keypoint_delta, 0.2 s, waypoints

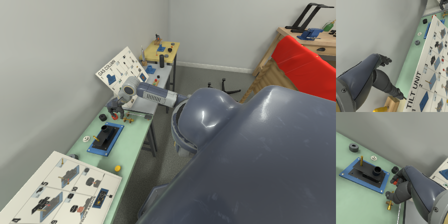R -285 507 389, -6 99 -14, -96 -2 26, 17, tips 15 24 124, 15 68 126, 6 44 74, -10 41 66, -21 39 60. L -484 300 -177, 0 100 0, 61 0 -80, 96, tips 15 12 123, 21 -106 124, 4 -106 125, -13 -107 122, -28 -104 102. Base. Head -57 50. Camera 624, 0 77 64, 100 0 0

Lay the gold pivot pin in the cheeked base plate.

R517508512487497481486497502t500500500i501501500m499500500r500500500l500500500 L500500500500500500500500500 B500500500 E500500
